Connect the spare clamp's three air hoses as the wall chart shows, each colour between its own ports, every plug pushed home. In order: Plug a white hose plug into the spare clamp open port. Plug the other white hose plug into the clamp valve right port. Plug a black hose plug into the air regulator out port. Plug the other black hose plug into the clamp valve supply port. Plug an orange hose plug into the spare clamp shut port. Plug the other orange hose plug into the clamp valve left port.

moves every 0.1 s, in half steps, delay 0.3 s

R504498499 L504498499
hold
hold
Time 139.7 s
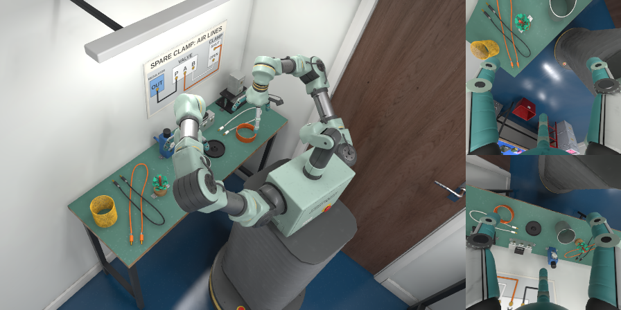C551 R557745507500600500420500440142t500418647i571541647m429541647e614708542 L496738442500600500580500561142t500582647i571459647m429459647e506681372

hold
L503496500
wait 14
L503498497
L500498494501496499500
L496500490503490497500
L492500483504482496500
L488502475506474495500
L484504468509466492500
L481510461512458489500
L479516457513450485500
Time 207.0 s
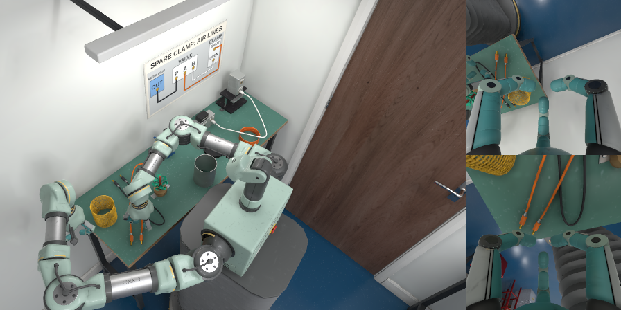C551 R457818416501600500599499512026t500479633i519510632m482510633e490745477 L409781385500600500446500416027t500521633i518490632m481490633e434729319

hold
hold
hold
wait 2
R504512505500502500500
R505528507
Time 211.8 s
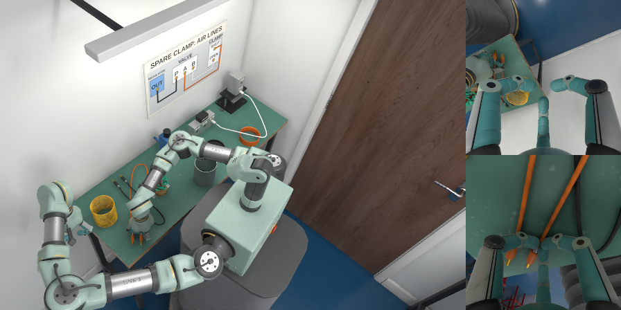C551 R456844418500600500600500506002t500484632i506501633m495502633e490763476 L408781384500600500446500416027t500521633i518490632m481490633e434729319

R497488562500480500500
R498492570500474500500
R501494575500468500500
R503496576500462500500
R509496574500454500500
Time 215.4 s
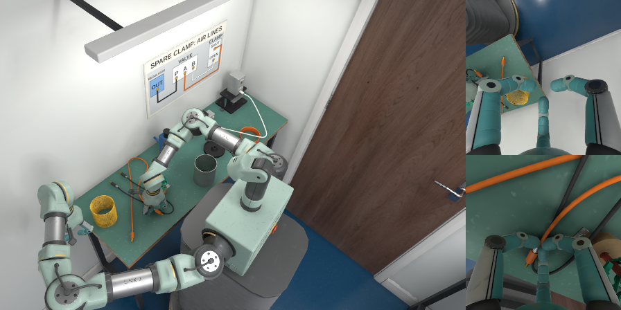C551 R463843447500600501555499583002t500485633i505503634m494503633e501752498 L409780385500600500446500416027t500521633i518490632m481490633e434729319

R481508486500504500500t500508495i486491489m514492490
hold
hold
R496508495
hold
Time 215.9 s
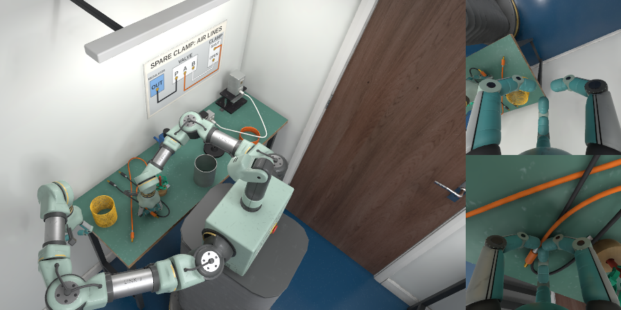C551 R459843444500600500558500581002t500486632i505503633m494503633e499754494 L409780385500600500446500416027t500521633i518490632m481490633e434729319

L502498499
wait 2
R496506495
R496504495
R497498497499498503500
R499494498
R506490504498496501500
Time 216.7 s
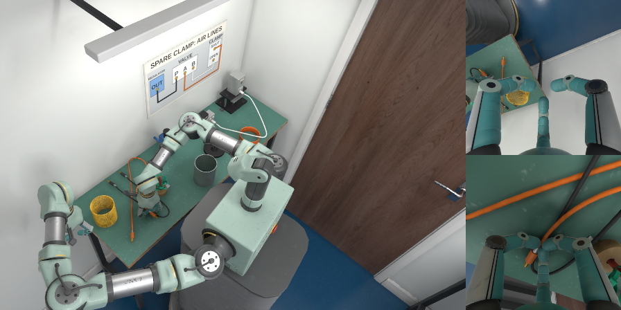C551 R459843444500600500559499581002t500486632i505504634m494503633e498754493 L409780384500600500446500416027t500521633i518490632m481490633e434729319

R515488509500494500500
R524492516500492500500t500507495i487493490m512494491
R529498518500490500500t500505497i490495493m509496494
R526506517500492500500t500504497i491496494m508497495
R519512514500494500500i492496494m507497495
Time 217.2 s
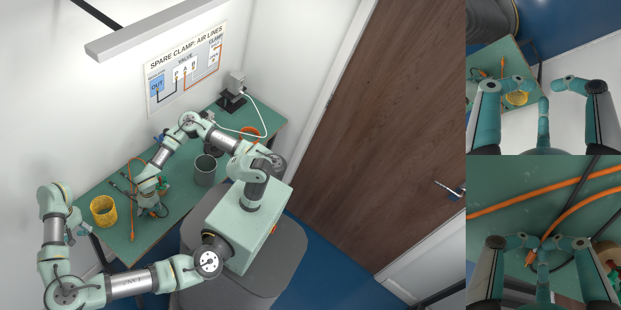C551 R459842444500600500557500582001t500485633i505502634m495502634e499753494 L408781384500600500446500416027t500521633i518490632m481490633e434729319

R512514508t500503498i496498496m504499496
R506512504500498500500t500501499i503503498m497503498
Rt500499500i508506499m492506499
Ri509506499m491505500
Ri508504500
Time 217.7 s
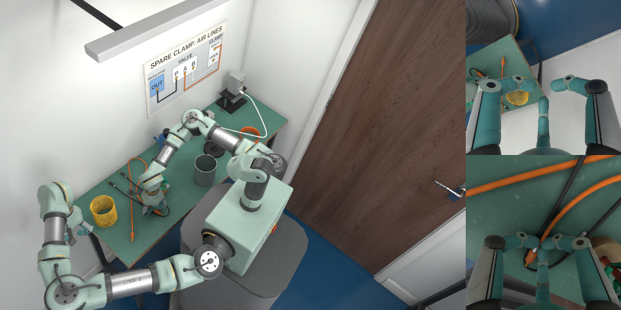C551 R463843447499600500552501585002t500484633i505502634m494502633e501753498 L408780384500600500446500416027t500521633i518490632m481490633e434729319

R506502504i504502500m497501500
R507494501t500500502i501500500
R506482500t500495503i504502500m496503500
R504464494500504500500t500495502
R500442489500508500500t500495501m497502500
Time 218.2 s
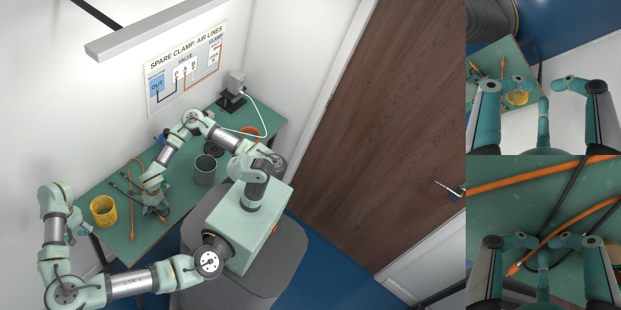C551 R463844447499600499552501586017t500483631i514509632m485508633e501753498 L408780384500600500446500416027t500521633i518490632m481490633e434729319

R493416483500514500500t500499499
R489398479500520500500
R486386477500524500500
R486386477500526500500
R488404481500524500500
